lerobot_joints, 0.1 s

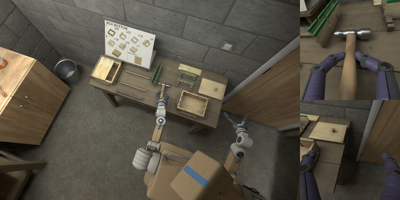R joints 11 -6 -6 119 7 -75 78, 519 -213 205, 81 12 -57, 14 -99 0, 126, tips 0 -75 146, 0 73 146. L joints 10 -6 6 78 14 -24 74, 564 344 32, 84 24 -48, 19 -97 -14, 15, tips 0 17 145, 0 -15 146. Torso joints 577. Base. Camera 54 247 1385, 29 12 -95, 36 -93 -1
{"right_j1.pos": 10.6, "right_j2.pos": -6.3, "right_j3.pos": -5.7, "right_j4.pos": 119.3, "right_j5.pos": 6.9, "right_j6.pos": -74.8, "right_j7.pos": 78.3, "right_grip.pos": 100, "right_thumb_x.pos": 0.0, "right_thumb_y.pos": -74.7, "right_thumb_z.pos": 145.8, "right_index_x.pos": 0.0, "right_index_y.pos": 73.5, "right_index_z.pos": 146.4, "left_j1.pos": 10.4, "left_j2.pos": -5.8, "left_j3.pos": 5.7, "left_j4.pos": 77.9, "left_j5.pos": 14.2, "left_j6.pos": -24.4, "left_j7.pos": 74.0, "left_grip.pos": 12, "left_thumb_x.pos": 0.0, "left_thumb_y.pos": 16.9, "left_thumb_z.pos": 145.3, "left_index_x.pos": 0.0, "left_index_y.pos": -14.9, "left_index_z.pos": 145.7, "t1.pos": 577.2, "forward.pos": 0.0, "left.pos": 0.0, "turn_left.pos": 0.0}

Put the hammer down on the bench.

{"right_j1.pos": 10.6, "right_j2.pos": -6.3, "right_j3.pos": -5.7, "right_j4.pos": 119.3, "right_j5.pos": 6.9, "right_j6.pos": -74.8, "right_j7.pos": 78.3, "right_grip.pos": 100, "right_thumb_x.pos": 0.0, "right_thumb_y.pos": -74.6, "right_thumb_z.pos": 145.9, "right_index_x.pos": 0.0, "right_index_y.pos": 73.8, "right_index_z.pos": 146.3, "left_j1.pos": 10.5, "left_j2.pos": -5.1, "left_j3.pos": 10.5, "left_j4.pos": 77.5, "left_j5.pos": 5.6, "left_j6.pos": -26.3, "left_j7.pos": 81.8, "left_grip.pos": 0, "left_thumb_x.pos": 0.0, "left_thumb_y.pos": -10.0, "left_thumb_z.pos": 131.7, "left_index_x.pos": 0.0, "left_index_y.pos": 23.0, "left_index_z.pos": 120.7, "t1.pos": 577.2, "forward.pos": 0.0, "left.pos": -0.1, "turn_left.pos": 0.0}
